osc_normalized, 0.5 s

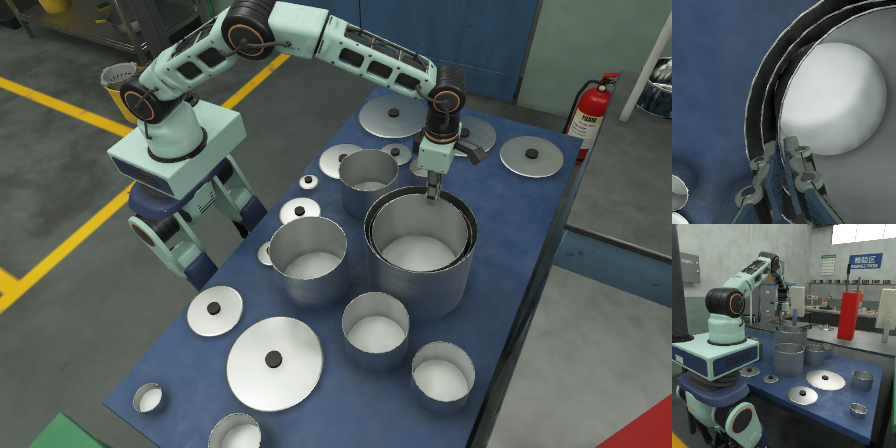R 642 163 214, -1 1 -100, 12 -99 -1, 5. Base. Camera 866 -506 971, -39 51 -77, 85 51 -9

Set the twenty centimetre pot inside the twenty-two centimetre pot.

[0.002, -0.002, -0.001, 0.079, 0.007, -0.001, 0.73, 0.000, 0.000, 0.000]
